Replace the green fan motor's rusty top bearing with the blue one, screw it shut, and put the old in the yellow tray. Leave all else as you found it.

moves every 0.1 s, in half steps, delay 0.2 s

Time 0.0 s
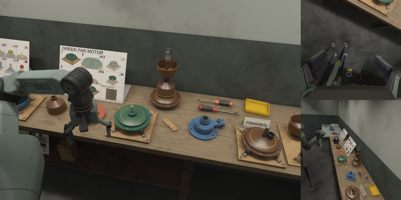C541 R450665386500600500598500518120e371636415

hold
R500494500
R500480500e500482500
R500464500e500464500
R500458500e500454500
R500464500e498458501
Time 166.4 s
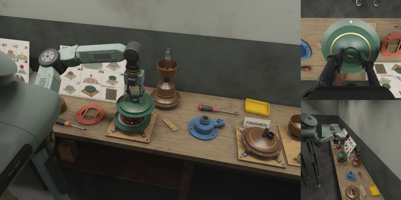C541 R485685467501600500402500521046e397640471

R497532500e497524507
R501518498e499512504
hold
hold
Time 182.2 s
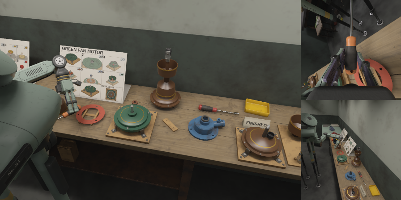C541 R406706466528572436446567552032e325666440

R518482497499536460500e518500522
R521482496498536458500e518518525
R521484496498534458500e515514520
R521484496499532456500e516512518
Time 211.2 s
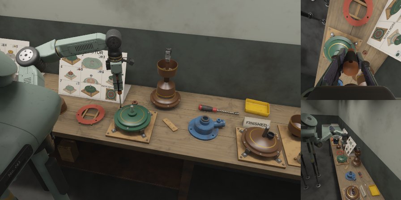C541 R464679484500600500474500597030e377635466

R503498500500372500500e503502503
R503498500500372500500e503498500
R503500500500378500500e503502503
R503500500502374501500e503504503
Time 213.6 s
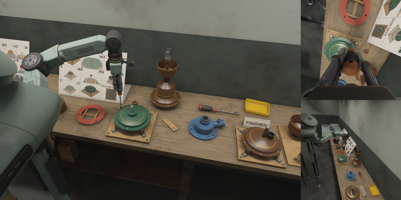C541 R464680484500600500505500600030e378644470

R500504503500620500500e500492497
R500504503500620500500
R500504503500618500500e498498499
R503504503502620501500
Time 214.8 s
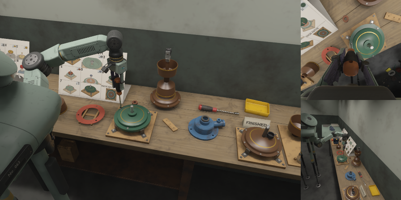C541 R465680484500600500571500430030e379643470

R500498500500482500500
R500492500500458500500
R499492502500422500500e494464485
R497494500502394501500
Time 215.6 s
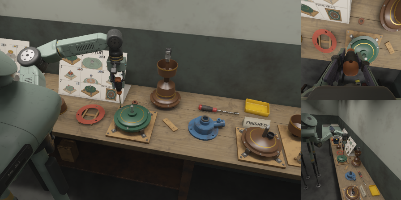C541 R465679485499600500600501504030e378635466

R497500497500374500500e495494496
R498500499500376500500e498500499
R498500499500376500500e500502500
R500498497500376500500e500502500
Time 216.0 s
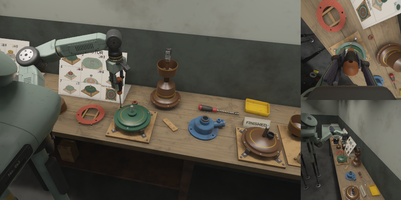C541 R464679484500600500559500581030e377634466

R500498497500376500500e500504503
R501500498500376500500e500498500
R503500497500376500500e500504503
R503500497500376500500e500494497
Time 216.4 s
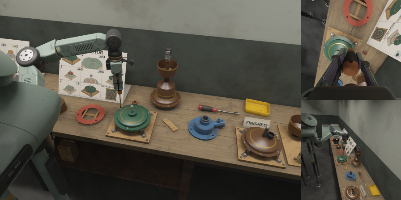C541 R464679484500600500473500596030e377635466

R501500498500376500500e502502501
R502500501502376501500e503500500
R503500500500376500500e503504503
R503498500500376500500e503502503
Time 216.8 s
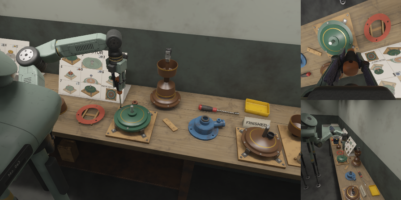C541 R465679483500600500408500540030e377634466

R503498500500374500500e503498500
R503502503502374501500e503498500
R502508501500380500500e502502501
R502512501500404500500e497496497
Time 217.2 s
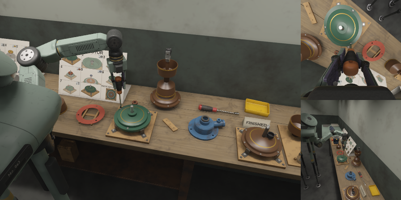C541 R465679483500600500412500453030e378635466

R500510500500482500500e499506502
R498504499500566500500e501524511
R498504499500612500500
R498504499500622500500e502530514
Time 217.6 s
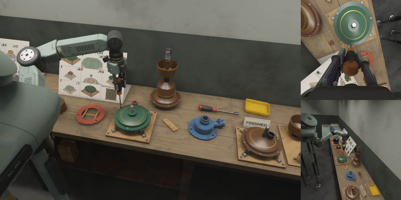C541 R465680484500600500436500423030e378635466

R498504499500622500500
R497504500499622502500
R497504500497624500500e502526510
R496504502497624500500e497510503
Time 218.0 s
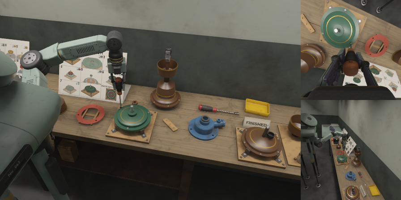C541 R465680483500600501400500496030e378641469

R496504502498622499500
R497504500500622500500e496500499
R499504502499622502500
R497504503499624502500e498498499
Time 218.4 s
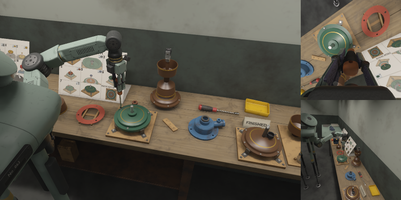C541 R464680483500600500432500574030e378644470

R499504504499622502500e500502500
R499504504500622500500e498490496
R500504503500622500500
R500504503500622500500e500498500
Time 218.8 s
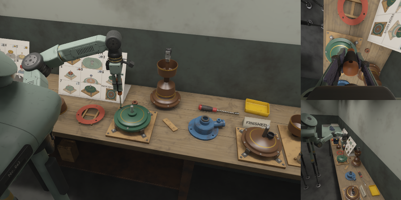C541 R464680484500600500512500599030e378644470

R502504504500624500500e503498500
R502504504500624500500e502502501
R503504503500622500500e500500500
R502504501500622500500
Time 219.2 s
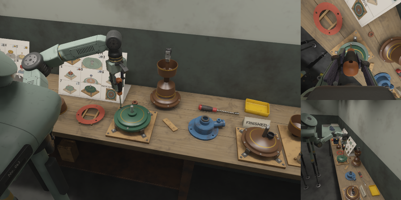C541 R464680484500600500583500555030e378644470

R503504500500620500500e498498499
R503504500500622500500
R503504500500622500500e500494497
R503504500500622500500e498498499
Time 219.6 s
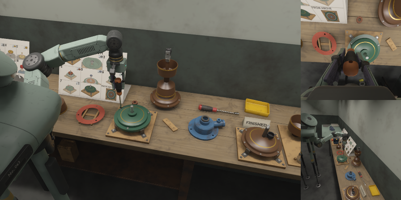C541 R465680485500600500596500473030e379644470

R503504500500622500500
R501504498500614500500
R501504498500578500500
hold
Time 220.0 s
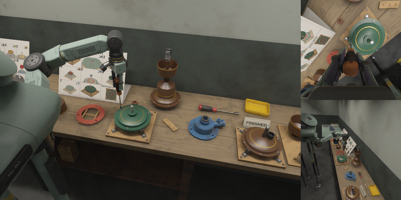C541 R465681484499600500543500410030e380645471

R500504500501508498500
hold
hold
R502488501
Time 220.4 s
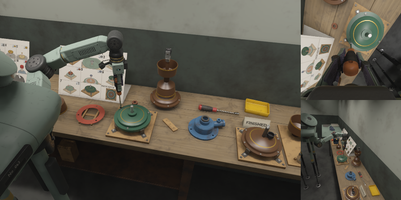C541 R465681484500600500522500402030e381647472

R502474501500502500500
R503454500500498500500
R503436497503486500500
R509454495503452500500
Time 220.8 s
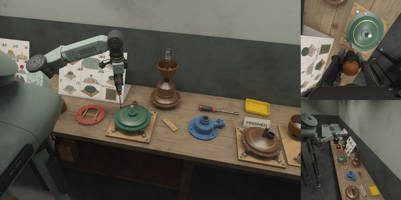C541 R466680485500600499522499402030e381647472

R521484496500420500500
R527496496500398500500
R526498493500388500500e515456484
R526498493501386498500e512456482
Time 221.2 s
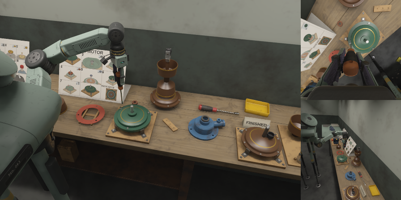C541 R468671484500600500559500419030e384640470

R528500494501386498500e517466485
R528500494500386500500e521488496
R528500494500382500500e524494499
R527500496501382498500e523500503
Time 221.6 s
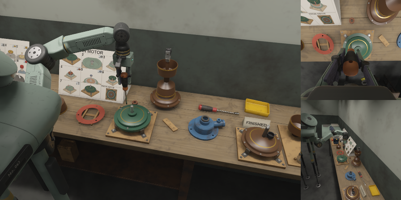C541 R474671482500600500599500486030e387632466

R528500494501384498500e523506506
R526498493500386497500e525504504
R526500493500386500500e526504503
R526500493500384500500e526498500
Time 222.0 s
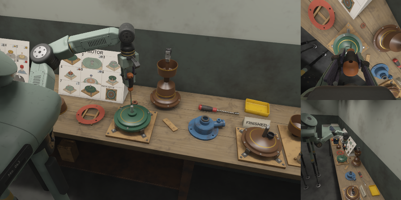C541 R480671481500600500576500565030e393632467

R528500494500384500500e527500501
R528498494501384498500e526498500
R528500494501384498500e525494497
R528500494500384500500e527498498
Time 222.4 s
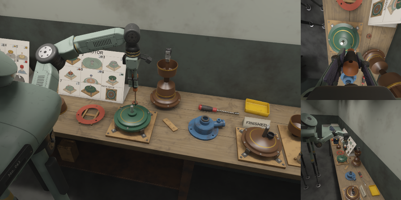C541 R485671480500600500504500600030e398632467

R526500493500384500500e527500498
R528500494500382500500e527506501
R526498493501386498500e524496496
R526500493501384498500e527502498
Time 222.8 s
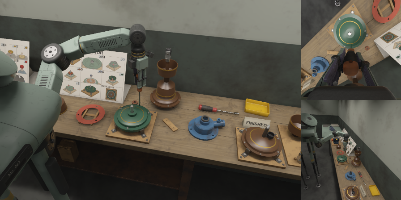C541 R491671478500600500429500570030e404631467

R526500493500384500500e527498496
R528500494500382500500e530502498
R528498494500386500500e528500497
R525500494501394498500e523494493
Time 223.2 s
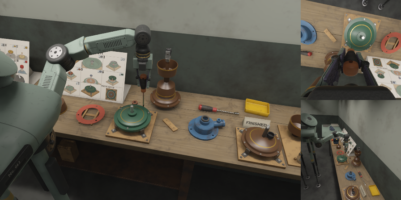C541 R497671477500600500400500495030e409632466

R522500495501404498500e522496495
R518502497500424500500e517508501
R512506497500446500500e513510503
R507510498500470500500
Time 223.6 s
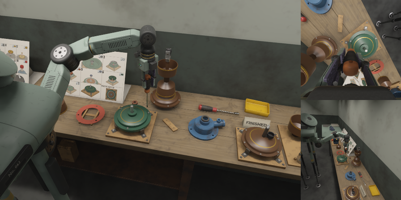C541 R502671476500600500429500430030e414631465

R501508498500488500500
R500504500
hold
hold
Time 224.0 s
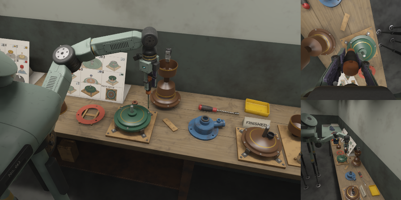C541 R503673475500600500444500417030e416632466

R500500500
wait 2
R500514500
R500528500
R500532500
R500524500
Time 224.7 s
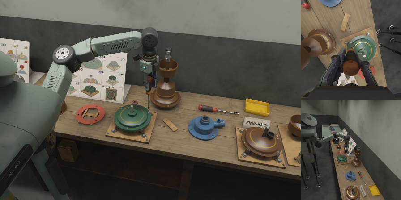C541 R503674476500600500444500417030e416633466

R501518498
R500514497500508500500
R498508499500548500500
R498506499500592500500
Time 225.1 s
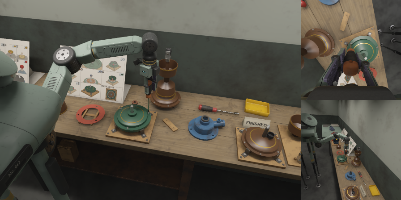C541 R503679476500600500444500417030e415635467

R497506500499616502500
R497506500499622502500
R497506500500622500500
R497506500500622500500
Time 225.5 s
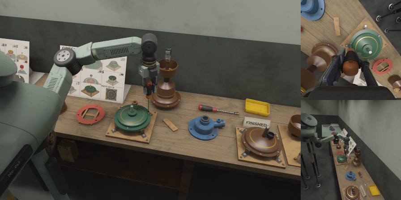C541 R503679475500600500409500458030e415638469

R497506500499624502500
R499504502499622502500
R497504503499624502500e499512504
R497504503499620502500e496504502
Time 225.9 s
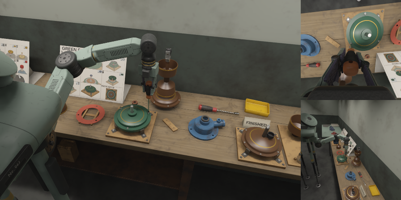C541 R502680475500600500409500541030e415643470

R497504503500622500500
R497504503500620500500e500508503
R499504504500620500500e498496499
R500504503502622501500
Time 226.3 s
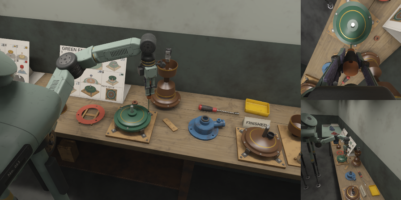C541 R502680475500600500473500596030e415645471

R500504503502622501500
R502502504502610501500e503492497
R500498503500558500500
R499492502502488501500
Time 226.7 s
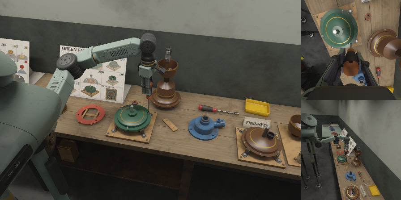C541 R502680476500600500554500584030e416645471

R500490500502432501500
R498494499502400501500
R500498497501390498500
R500500497501384498500e494484495
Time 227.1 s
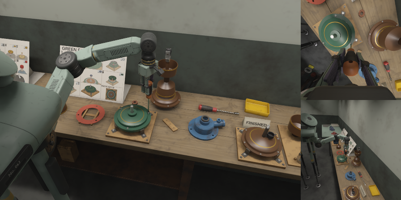C541 R502679476500600500558500581030e415642470

R500498497500384500500
R500500497500386500500
R501498498500384500500
R501500498500384500500
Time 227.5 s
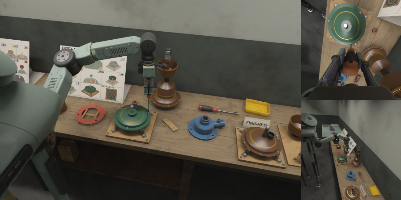C541 R502679476500600500482500598030e414638469

R504500498500384500500e501498498
R503500497500384500500
R503500500500384500500e502504501
R502498501501384498500e502502501
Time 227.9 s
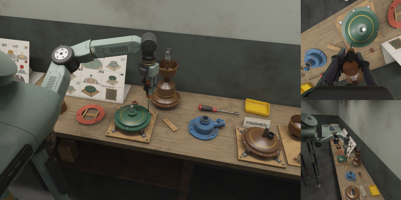C541 R502679475500600500415500553030e414634467

R503498500501384498500
R503500500500382500500e501494496
R502506501500386500500e503512505
R502512504500406500500
